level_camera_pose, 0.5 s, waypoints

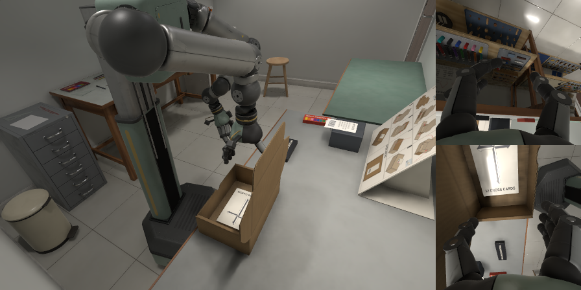R 52 477 576, 1 100 0, -86 0 50, 111, tips 0 -65 145, 23 64 147, 0 63 147, -23 64 147. L 15 653 989, 39 91 -12, 30 0 95, 99, tips 0 49 145, 23 -19 146, 0 -69 146, -23 -47 147. Base. Camera 1388, -5 58 81, 100 9 0
R513619394501600500414500550111t500500500i500500500m500500500r500500500 L504663497539591488530500595099t500500500i500500500m500500500r500500500 B500500500

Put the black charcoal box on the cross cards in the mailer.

R543621429501600501414500551112
